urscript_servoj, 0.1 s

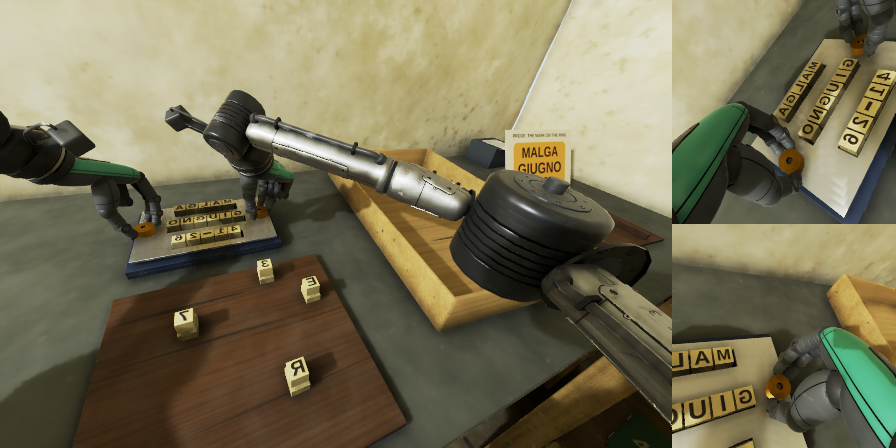R joints 113 9 -84 67 52 -86 88, 721 11 45, 8 13 -99, 88 -48 0, 27, tips 14 24 124, 23 66 125, 5 66 125, -10 42 56, -22 42 51. L joints 125 53 -101 87 98 -53 14, 680 205 44, -6 -13 -99, -93 37 1, 27, tips 15 -26 125, 23 -68 126, 6 -68 125, -10 -43 56, -22 -42 51. Torso joints 79. Base. Head -13 14. Camera 259 -20 330, 79 -22 -57, -21 -97 9
servoj([1.9755, 0.1604, -1.4657, 1.1667, 0.9112, -1.4927, 1.5428]) # right
rq_move(184) # right
set_thumb([0.014, 0.024, 0.124]) # right
set_index([0.023, 0.066, 0.125]) # right
set_middle([0.005, 0.066, 0.125]) # right
set_ring([-0.010, 0.042, 0.056]) # right
set_little([-0.022, 0.042, 0.051]) # right
servoj([2.1861, 0.9235, -1.7594, 1.5145, 1.7040, -0.9308, 0.2475]) # left
rq_move(183) # left
set_thumb([0.015, -0.026, 0.125]) # left
set_index([0.023, -0.068, 0.126]) # left
set_middle([0.006, -0.068, 0.125]) # left
set_ring([-0.010, -0.043, 0.056]) # left
set_little([-0.022, -0.042, 0.051]) # left
set_torso([0.079])
set_base([0.000, 0.000, 0.0000])
set_head([-0.2304, 0.2448])

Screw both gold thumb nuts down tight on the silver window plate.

servoj([1.9337, 0.2955, -1.4088, 1.2606, 1.0232, -1.2527, 1.0941]) # right
rq_move(160) # right
set_thumb([0.015, 0.020, 0.124]) # right
set_index([0.023, 0.072, 0.125]) # right
set_middle([0.006, 0.072, 0.125]) # right
set_ring([-0.010, 0.042, 0.058]) # right
set_little([-0.021, 0.040, 0.053]) # right
servoj([2.2685, 0.9135, -1.8483, 1.6562, 1.3624, -0.9965, 0.9285]) # left
rq_move(156) # left
set_thumb([0.015, -0.020, 0.125]) # left
set_index([0.023, -0.073, 0.126]) # left
set_middle([0.006, -0.074, 0.125]) # left
set_ring([-0.010, -0.042, 0.059]) # left
set_little([-0.022, -0.041, 0.053]) # left
set_base([0.000, 0.000, 0.0003])
